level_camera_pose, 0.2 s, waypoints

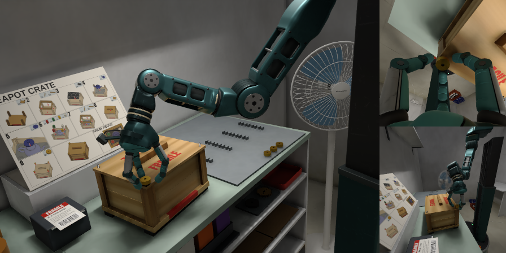R -162 441 772, 0 100 1, 52 -1 85, 43, tips 0 -30 152, 26 15 153, -26 15 153. Base. Camera 619, -4 37 93, 99 11 0
R460610443500600501552499585043t500500500i500500500m500500500 B500500500

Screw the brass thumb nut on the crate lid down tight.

R459610443500600500475499597044t500499501
